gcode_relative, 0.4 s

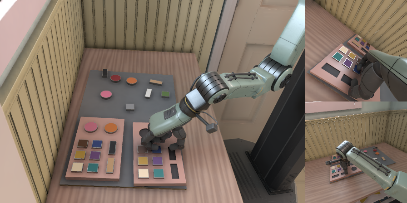R 575 187 26, -7 2 -100, 98 -16 -7, 19, tips 22 29 129, 23 81 127, 8 52 89, -13 48 80. Camera 781 713 706, -21 -73 -65, -98 20 9

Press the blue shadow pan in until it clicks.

G91 G1 X-0.2 Y0.2 Z12.1 A0.0 B0.0 C0.0 S19.4
M100 (thumb) 0.0 1.8 0.0
M100 (index) -0.7 -0.3 1.1
